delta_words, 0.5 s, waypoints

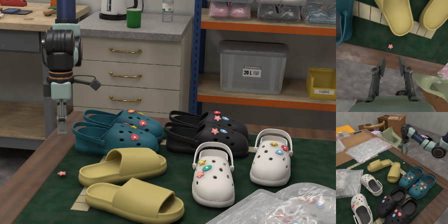R -272 555 1434, 0 100 -4, 16 -4 -99, 34. Camera 705, 1 33 94, 100 -3 0

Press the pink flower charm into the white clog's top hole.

R down 74
